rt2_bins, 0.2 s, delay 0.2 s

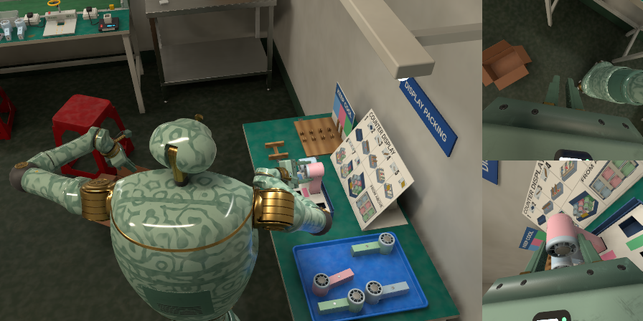R 519 -366 172, 52 -80 -30, -68 -18 -71, 56. L 454 316 213, 22 -37 -90, -87 -50 0, 14. Base. Camera -739 -244 1489, 70 8 -71, 9 -100 -2

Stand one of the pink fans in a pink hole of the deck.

0 128 128 127 128 128 128 148 128 128 128 128 128 128 223 128 128 128
